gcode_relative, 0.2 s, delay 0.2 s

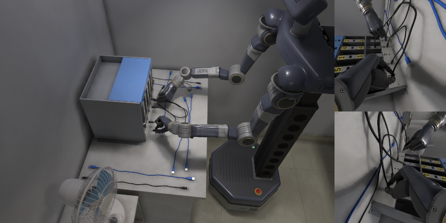R 641 -108 48, 81 2 -59, -1 100 2, 0, tips 16 37 125, 16 53 126, 6 44 65, -10 41 58, -22 41 52. L 613 137 76, 71 9 -70, -17 98 -5, 1, tips 15 -35 124, 16 -57 126, 7 -44 67, -10 -42 60, -22 -40 53. Base. Camera 437 957 1234, 9 -63 -77, -99 -12 -2

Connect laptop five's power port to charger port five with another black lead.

T1 G91 G1 X0.4 Y-0.1 Z-0.1
T1 M100 (ring) 0.1 1.7 -0.6
T2 G91 G1 X0.0 Y0.0 Z0.0 A0.0 B0.0 C0.0 S0.0
